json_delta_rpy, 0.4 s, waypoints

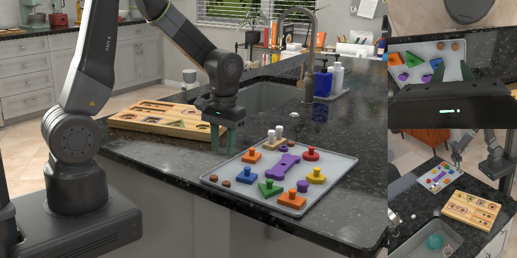R 422 -120 95, 0 1 -100, -23 97 1, 38. Base. Camera -248 -881 531, 56 75 -35, 80 -60 -1

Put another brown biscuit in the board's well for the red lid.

{"arm": {"position": {"x": -20.9, "y": -42.3, "z": -48.4}, "rotation": {"roll": -0.5, "pitch": 0.3, "yaw": 0.0}}, "base": {"forward": 0.0, "left": -0.1, "turn_left": 0.0}}
